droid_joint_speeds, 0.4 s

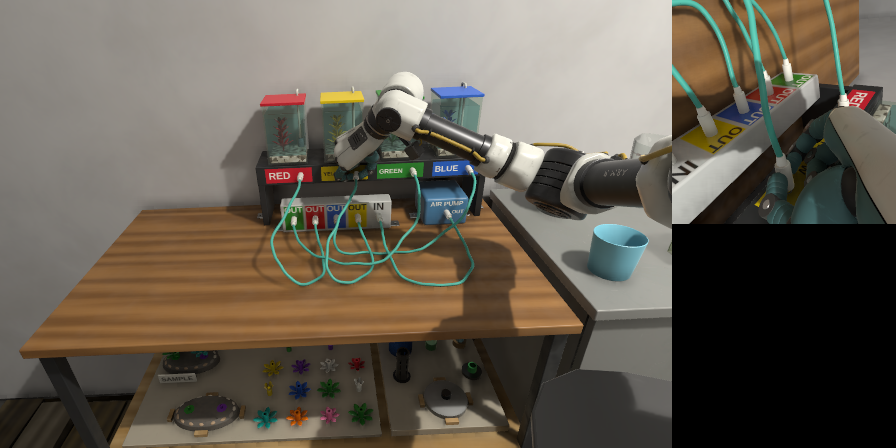R joints 28 61 94 50 -76 -47, 517 -598 121, 15 -61 -78, 81 53 -26, 0, tips 25 41 105, 18 61 107, 7 45 63, -10 43 56, -22 41 51. Torso joints 247. Base. Camera 262 221 466, 31 -82 -48, -94 -33 -4

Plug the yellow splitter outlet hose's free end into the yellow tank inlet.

[0.02, 0.00, -0.07, 0.02, 0.02, -0.05, 1.00, 0.000, 0.000, 0.000, 0.000, 0.000, 0.000, 0.000, 0.000, 0.000, 0.000, 0.000, 0.000, 0.000, 0.000, 0.000, 0.000, 0.000, 0.001, 0.001]
